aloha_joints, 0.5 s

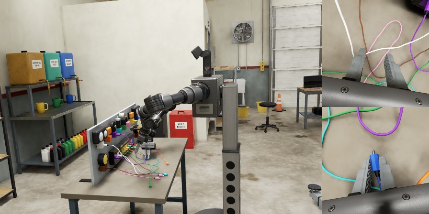R joints 69 -6 -126 55 -18 17 -113, 514 126 818, -7 60 -80, 99 11 0, 15. L joints 88 66 -111 124 -62 -37 -22, 462 420 983, 41 11 -91, 26 -97 0, 33. Torso joints 856. Base. Camera -303 2064 1584, 33 -93 -17, -95 -32 -5
[1.538, 1.144, -1.932, 2.167, -1.085, -0.638, -0.392, 0.30, 1.210, -0.107, -2.192, 0.959, -0.310, 0.299, -1.969, 0.13, 0.856, 0.000, 0.000, 0.000]

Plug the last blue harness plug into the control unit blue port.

[1.538, 1.145, -1.933, 2.168, -1.085, -0.639, -0.392, 0.30, 1.424, -0.016, -2.095, 1.312, -0.441, 0.144, -1.796, 0.07, 0.857, 0.000, 0.000, 0.000]
